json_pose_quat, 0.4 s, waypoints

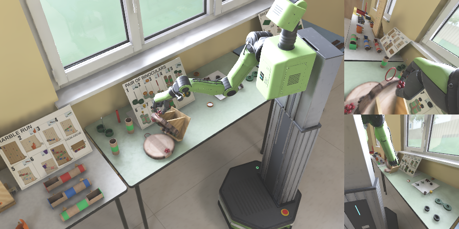R 557 -267 225, 18 3 -98, 89 -43 15, 10, tips 15 29 124, 16 64 125, 7 45 63, -10 42 56. Base. Camera 813 1014 1480, -17 -69 -70, -95 30 -6
{"arm": {"position": [0.557, -0.267, 0.225], "rotation": [0.035, 0.841, 0.534, 0.084], "gripper": 0.010, "thumb": [0.015, 0.029, 0.124], "index": [0.016, 0.064, 0.125], "middle": [0.007, 0.045, 0.063], "ring": [-0.010, 0.042, 0.056]}, "base": [0.000, 0.000, 0.000]}

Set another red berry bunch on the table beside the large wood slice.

{"arm": {"position": [0.620, -0.241, 0.094], "rotation": [0.050, 0.721, 0.690, -0.030], "gripper": 0.000, "thumb": [0.017, 0.041, 0.121], "index": [0.017, 0.053, 0.122]}}
